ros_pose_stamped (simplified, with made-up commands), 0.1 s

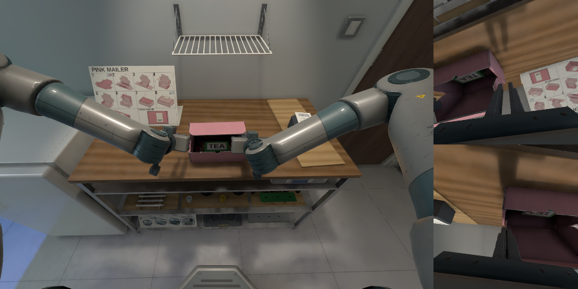R 626 -109 128, 85 3 -52, -1 100 3, 2. L 606 144 141, 77 -6 -64, 14 99 9, 16. Base. Head 0 47. Camera 135 1 606, 68 0 -73, 0 -100 0
right_pose: {position: {x: 0.6259, y: -0.1087, z: 0.1279}, orientation: {x: 0.002, y: 0.872, z: 0.019, w: 0.488}}
right_gripper: {position: 0.0019}
left_pose: {position: {x: 0.6060, y: 0.1435, z: 0.1406}, orientation: {x: 0.083, y: 0.901, z: 0.008, w: 0.425}}
left_gripper: {position: 0.0159}
base: {forward: 0.0000, left: 0.0000, turn_left: 0.000}
head: {pan: 0.000, tilt: 0.820}

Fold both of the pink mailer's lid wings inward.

right_pose: {position: {x: 0.6261, y: -0.1081, z: 0.1277}, orientation: {x: 0.003, y: 0.872, z: 0.020, w: 0.489}}
right_gripper: {position: 0.0000}
left_pose: {position: {x: 0.6493, y: 0.1561, z: 0.1550}, orientation: {x: 0.236, y: 0.913, z: -0.015, w: 0.332}}
